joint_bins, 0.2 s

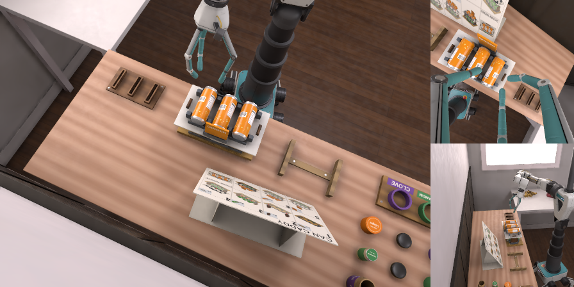R joints 94 71 -75 132 -96 97 -19, 406 -255 285, 33 -7 -94, -19 -98 0, 53, tips 0 -59 200, 17 10 199, -17 10 200. Torso joints 432. Base. Camera 871 -183 991, -35 1 -94, -18 98 7

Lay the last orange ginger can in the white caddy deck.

done
